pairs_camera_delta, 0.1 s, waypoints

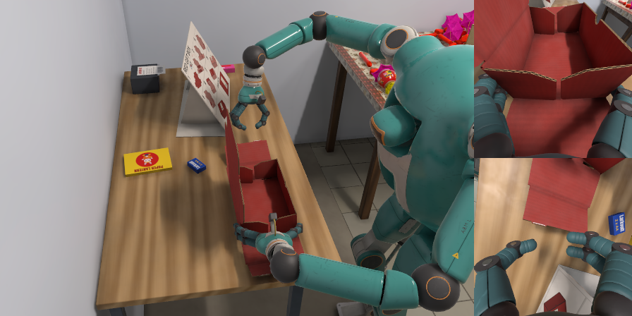R 41 -98 1453, -5 92 38, -88 14 -46, 42, tips 0 -32 133, 12 27 130, -12 27 130. L 77 189 1184, -13 -20 97, 99 -6 13, 126, tips 0 93 133, 12 -79 142, -12 -75 145. Base. Camera 915, 0 -78 -62

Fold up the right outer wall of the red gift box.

R: position x=+3 y=+19 z=+30 rotation rx=+0.3 ry=+14.3 rz=+3.1 grip=-3 thumb thumb_x=+0 thumb_y=+4 thumb_z=-4 index index_x=+0 index_y=-1 index_z=+0 middle middle_x=+0 middle_y=-1 middle_z=+0 | L: position x=+2 y=+2 z=+2 rotation rx=-0.1 ry=+0.5 rz=-0.6 thumb thumb_x=+0 thumb_y=-15 thumb_z=+8 index index_x=+0 index_y=+13 index_z=+5 middle middle_x=+0 middle_y=+15 middle_z=+5 | base forward=+0 left=+0 turn_left=+0.0
